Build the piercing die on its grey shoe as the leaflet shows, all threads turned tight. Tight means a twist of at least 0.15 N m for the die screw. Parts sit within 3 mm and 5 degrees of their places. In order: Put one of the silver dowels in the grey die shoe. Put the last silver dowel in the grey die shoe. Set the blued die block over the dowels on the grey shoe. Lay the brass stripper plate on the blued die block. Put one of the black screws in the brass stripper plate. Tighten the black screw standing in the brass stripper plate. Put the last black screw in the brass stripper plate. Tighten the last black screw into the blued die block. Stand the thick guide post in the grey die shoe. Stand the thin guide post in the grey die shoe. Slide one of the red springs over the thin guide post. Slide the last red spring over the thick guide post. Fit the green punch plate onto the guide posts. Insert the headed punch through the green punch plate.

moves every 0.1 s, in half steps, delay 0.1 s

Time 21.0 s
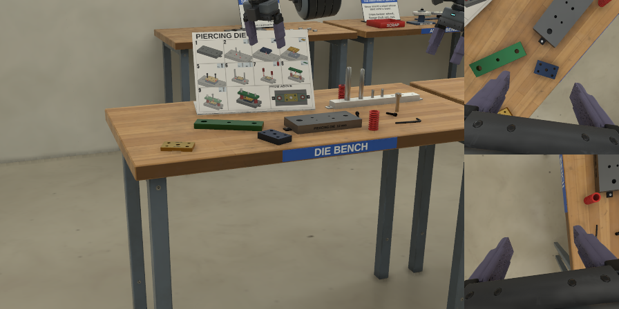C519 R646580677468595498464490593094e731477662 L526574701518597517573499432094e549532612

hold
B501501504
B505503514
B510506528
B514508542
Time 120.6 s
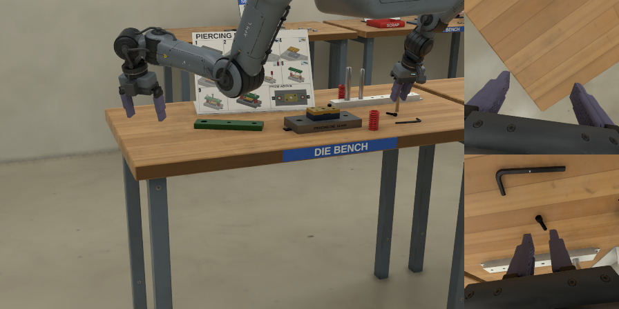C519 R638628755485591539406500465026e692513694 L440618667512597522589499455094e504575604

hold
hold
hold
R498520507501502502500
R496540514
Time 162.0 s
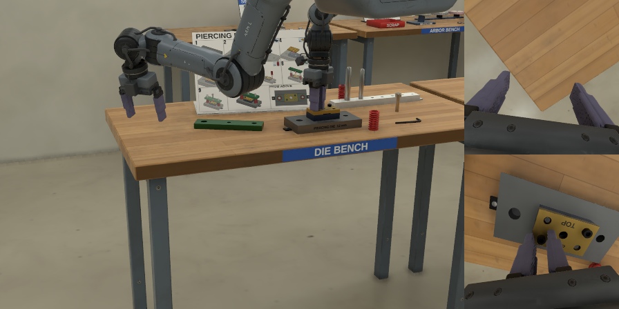C519 R566628724500600500562500579020e627517722 L440618667512597522589499455094e504574604

R501500502500392500500
R502500499500390500500e488484502
R500498500500398500500e498492501
R500500500500436500500
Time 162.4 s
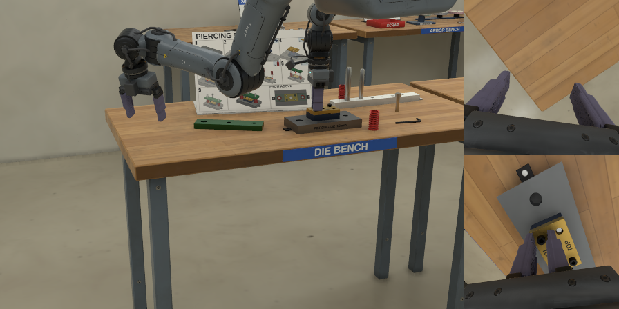C519 R566628724499600500484500599020e624511722 L440618667512597522589499455094e504575604

hold
hold
R500500500500500500480
hold
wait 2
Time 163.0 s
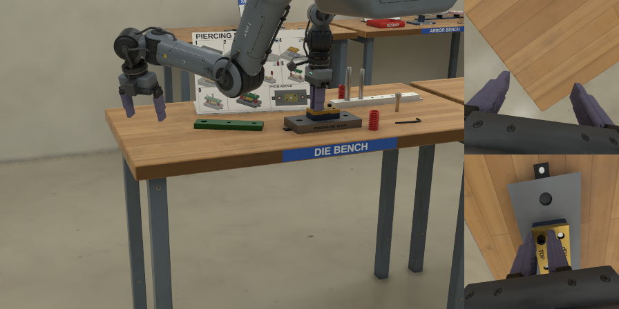C519 R566628724499600500466500594020e623511722 L440618667512597522589499455094e504575604

hold
hold
R500500500500508500500
R500500500500540500500
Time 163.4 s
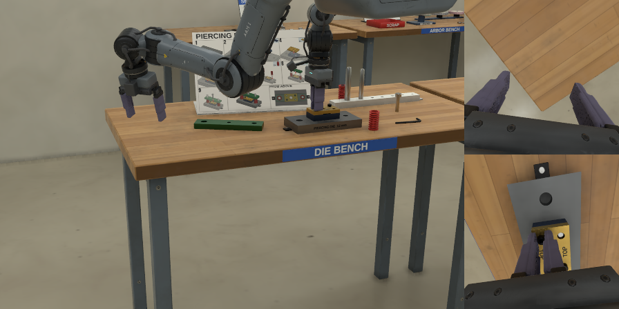C519 R566628724499600500466500594012e623511722 L440618667512597522589499455094e504575604

R500500500500576500500
R500500500500592500500
R500500500500594500500
R500500500500594500500
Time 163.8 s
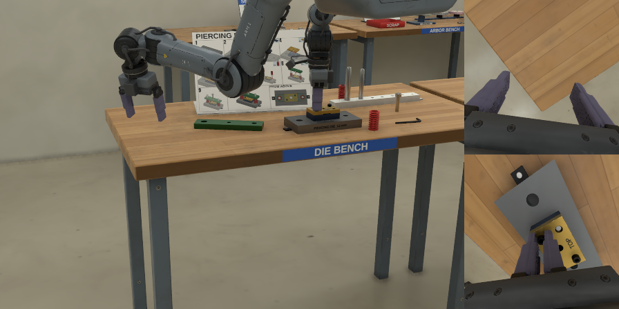C519 R566628724499600500513500599012e626515722 L440618667512597522589499455094e504575604

R500500500500594500500
R500500500500594500500e509514497
R500500500498594501500
R501500502498596501500
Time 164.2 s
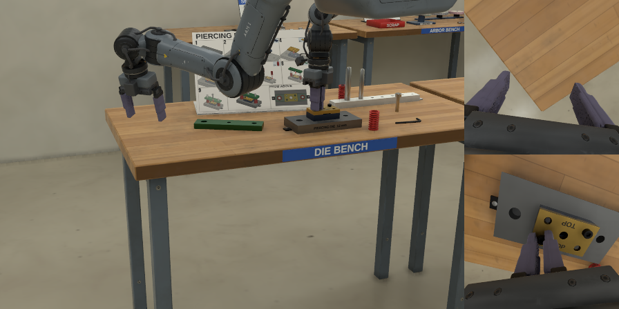C519 R566628724500600500575500566012e629519721 L440618667512597522589499455094e504574604

R501500502500594500500
R500500500500584500500
R500500500500576500500
R500500500500572500500
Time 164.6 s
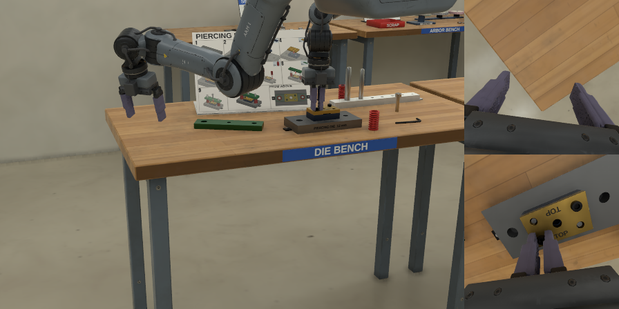C519 R566628724499600500600501504012e631523720 L440618667512597522589499455094e504574604

R500500500500572500500e501510497
R500500500500572500500
R500500500500570500500
R500500500498570501500
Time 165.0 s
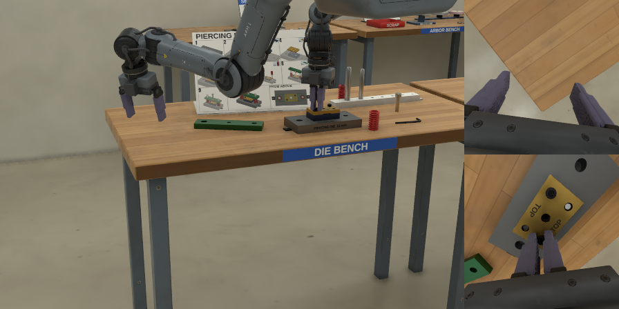C519 R566628724499600501588501452012e632526719 L440618667512597522589499455094e504575604

R501500502498570501500
R501500502500570500500
R500500500500572500500
R500500500500572500500e501508497
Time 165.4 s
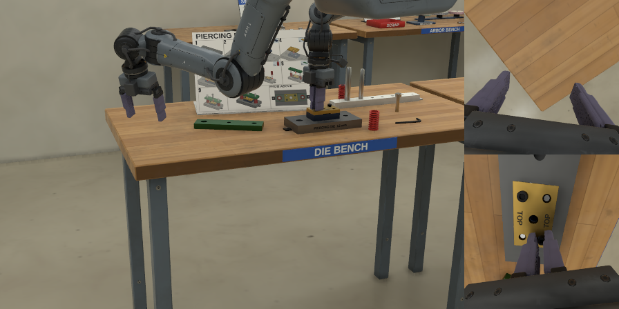C519 R566628724499600500552501414012e633529718 L440618667512597522589499455094e504575604

R500500500500566500500
R500500500500540500500
R500500500500514500500
hold
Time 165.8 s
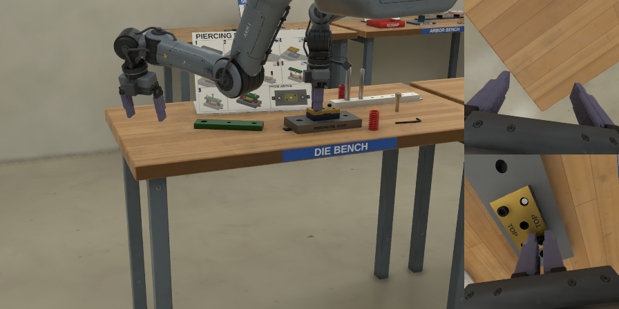C519 R566628724499600500510501401012e634531718 L440618667512597522589499455094e504575604

hold
R500500500500524500500
R500500500500546500500
R500500500500550500500
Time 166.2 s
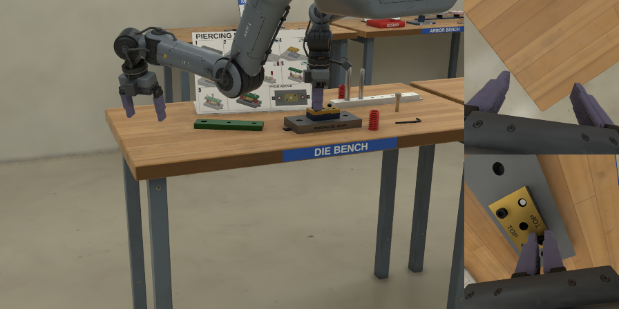C519 R566628724500600500502500400011e634531717 L440618667512597522589499455094e504575604

R500502500498548501500
R500502500498532501500
R500502500500514500500
hold
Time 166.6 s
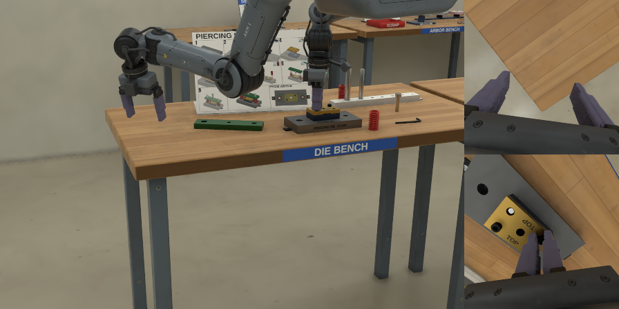C519 R566628724499600500471500404011e635533717 L440618667512597522589499455094e504575604

hold
R500502500500500500511
hold
hold
hold
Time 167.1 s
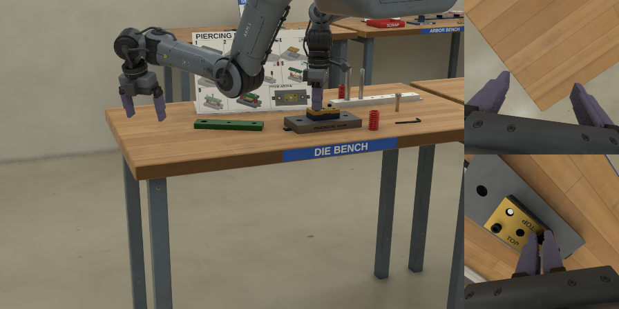C519 R566628724499600500470500405011e635533717 L440618667512597522589499455094e504575604

R500500500
hold
hold
R506478500
R511456502502496499515e515464512
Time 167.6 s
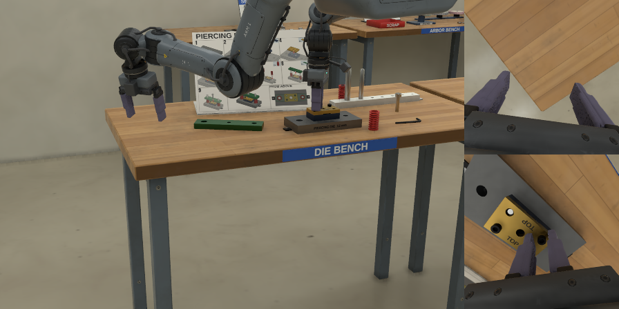C519 R567628724500600500469500405022e635533717 L440618667512597522589499455094e504575604

R523440524506474500500e522434520
R536434545510450499500e536428517
R545436563514436497500
R549446574515430495500
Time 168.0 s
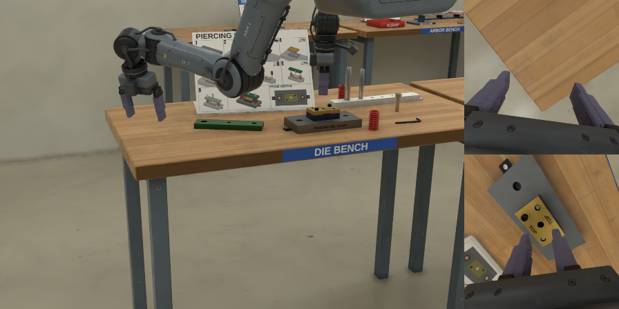C519 R573614731499600506495506400037e640522720 L440618667512597522589499455094e504575604

R549452581516428492500
R548456585518426490500
R549462587519426487500
R549466587518426485500
